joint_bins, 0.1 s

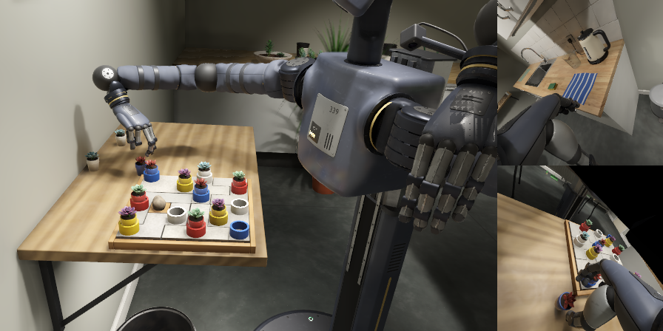R joints 72 58 -68 69 113 -109 -111, 488 -393 947, -1 1 -100, -60 80 1, 54, tips 15 12 125, 24 81 125, 7 82 125, -10 40 66, -21 39 60. L joints 96 108 -31 141 107 -114 61, 231 398 1190, 0 0 -100, -87 -50 0, 96, tips 15 12 123, 21 -106 124, 4 -106 125, -13 -107 122, -28 -104 102. Torso joints 680. Camera 591 691 1410, -35 -83 -43, -93 36 6

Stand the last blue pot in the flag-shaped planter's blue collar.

127 128 128 127 128 128 127 143 128 128 128 128 128 128 128 128 128 128 128 128 128 128 128 128 128 128 128 128 128 128 255 128 128 128 128 128 128 128 128 128 128 128 128 128 128 128 128
